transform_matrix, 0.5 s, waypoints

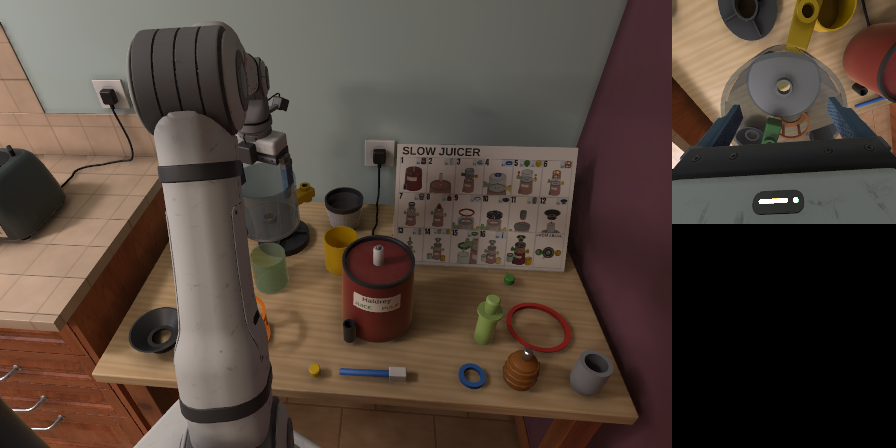R 492 318 297, 0 0 -100, 11 -99 0, 105. Base. Camera -56 -226 816, 64 43 -64, 53 -85 -4
matrix: 0.994 0.113 0.000 0.492 0.113 -0.994 0.004 0.318 0.000 -0.004 -1.000 0.297; gripper: 0.105
base: 0.000 0.000 0.000

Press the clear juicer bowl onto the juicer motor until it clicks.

matrix: 0.935 -0.354 -0.003 0.510 -0.354 -0.935 0.003 0.181 -0.004 -0.002 -1.000 0.342; gripper: 0.110
